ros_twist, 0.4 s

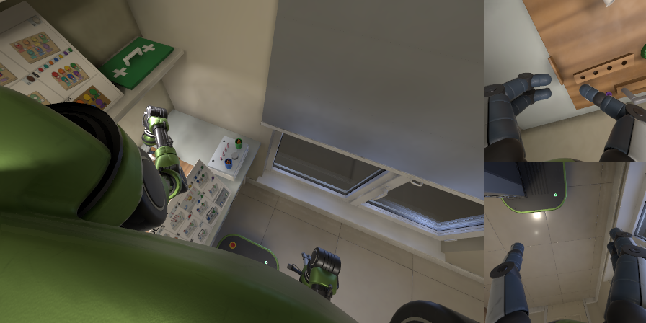R 152 -219 70, 11 0 -99, 99 0 11, 126, tips 0 -75 146, 12 74 147, -12 74 147. L 377 622 151, 2 -3 -100, -87 49 -4, 38, tips 0 28 130, 12 -27 131, -12 -26 131. Base. Head 25 62. Camera 90 29 991, 43 20 -88, 42 -91 0

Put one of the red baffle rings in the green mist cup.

right_twist: {linear: {x: 0.000, y: 0.001, z: 0.000}, angular: {x: 0.00, y: 0.00, z: 0.00}}
right_gripper: {position: 0.126}
right_thumb: {thumb_x: 0.000, thumb_y: 0.000, thumb_z: 0.000}
right_index: {index_x: 0.000, index_y: 0.000, index_z: 0.000}
right_middle: {middle_x: 0.000, middle_y: 0.000, middle_z: 0.000}
left_twist: {linear: {x: -0.230, y: 0.087, z: -0.020}, angular: {x: 0.03, y: 0.03, z: 0.98}}
left_gripper: {position: 0.038}
left_thumb: {thumb_x: 0.000, thumb_y: 0.000, thumb_z: 0.000}
left_index: {index_x: 0.000, index_y: 0.000, index_z: 0.000}
left_middle: {middle_x: 0.000, middle_y: 0.000, middle_z: 0.000}
cmd_vel: {linear: {x: 0.000, y: 0.000}, angular: {z: 0.000}}
head: {pan: 0.00, tilt: 0.00}
